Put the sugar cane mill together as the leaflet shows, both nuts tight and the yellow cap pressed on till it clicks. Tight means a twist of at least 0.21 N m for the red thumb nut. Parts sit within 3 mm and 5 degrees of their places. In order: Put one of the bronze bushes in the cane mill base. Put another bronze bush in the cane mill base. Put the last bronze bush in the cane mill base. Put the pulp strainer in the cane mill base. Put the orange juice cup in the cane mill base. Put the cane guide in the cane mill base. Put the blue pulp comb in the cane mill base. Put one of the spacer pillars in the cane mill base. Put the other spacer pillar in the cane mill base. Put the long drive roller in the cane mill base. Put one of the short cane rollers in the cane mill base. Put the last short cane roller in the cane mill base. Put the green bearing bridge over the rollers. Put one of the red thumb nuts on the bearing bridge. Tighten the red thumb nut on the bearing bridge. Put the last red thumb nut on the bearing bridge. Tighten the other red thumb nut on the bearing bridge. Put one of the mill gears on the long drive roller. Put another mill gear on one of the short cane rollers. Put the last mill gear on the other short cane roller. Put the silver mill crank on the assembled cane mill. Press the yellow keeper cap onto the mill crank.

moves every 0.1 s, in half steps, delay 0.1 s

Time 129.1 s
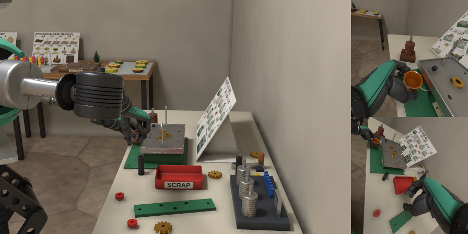C519 R465620541500600500567500575022t515528625i523565625m506565625r490540566l479539559e459553438 L457662658571570495493500400048t515486625i524423625m506424625r490458556l478458551e344597620

L493512505502500501500
L496510502
hold
hold
L499500502
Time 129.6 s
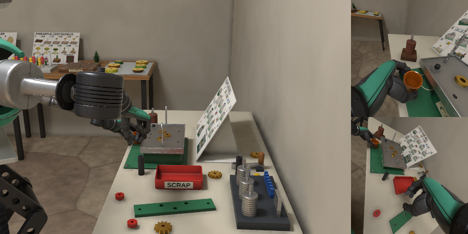C519 R465620541500600500567500575022t515528625i523565625m506565625r490540566l479539559e459553438 L456665659571570496493501400048t515486625i524423625m506424625r490458556l478458551e345598620

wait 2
Lt501490499i499505499m500504499
Lt499500500i499500500m500501500
Lt500501500i500499500m500499500
Lt500501500i500498500m500498500
Lt500501500i501498500m500497500
Lt500502500i500497500m500497500
Lt500505500i500495500m500494500r500500503l500501503
Lt500503500r500501504
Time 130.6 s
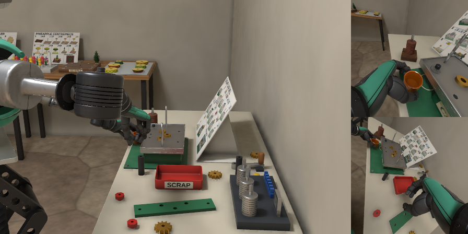C519 R465620541500600500567500575022t515528625i523565625m506565625r490540566l479539559e459553438 L456665659571571496493501400055t516489625i524420625m507420625r490458556l478458551e345598620

Lt499501500r500503505l501502506
Lr500501506l500501503
hold
Lr500499503l500500502
L493498499r500500502
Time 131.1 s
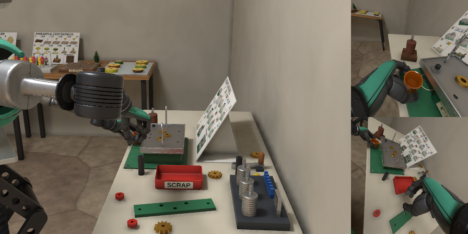C519 R465620541500600500567500575022t515528625i523565625m506565625r490540566l479539559e459553438 L456665659571571496493501400060t515491625i524416625m507416625r490460564l478460556e345598620

L476498501
L463496504500498500500l500500502
L459496503r500500501
L467498502500498500500
Ll501500501
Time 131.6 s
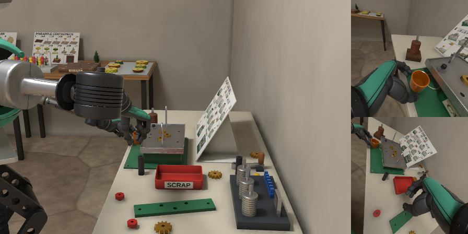C519 R465620541500600500567500575022t515528625i523565625m506565625r490540566l479539559e459553438 L449664659571571496494501400060t515491625i524416625m507416625r490460566l478460559e339597621

hold
hold
Lt500496500i500506500m500506500
Lt500490500i500511500m500511500
Lt500489500i500512500m500512500
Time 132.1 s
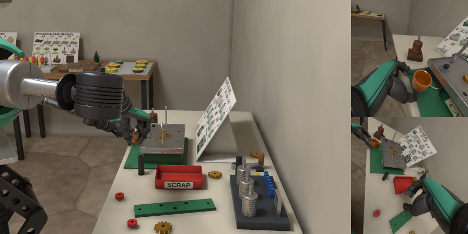C519 R465620541500600500567500574022t515528625i523565625m506565625r490540566l479539559e459553438 L448664660571571497495501400056t515489625i524419625m507418625r490460566l479460560e337597621

Lt500490500i500511500m500511500
Lt500491500i500505500m500505500
Lt500496500i500503500m500504500
Lt500500499m500501500
Lt500496498i499503499m500504499r500500499l500500499
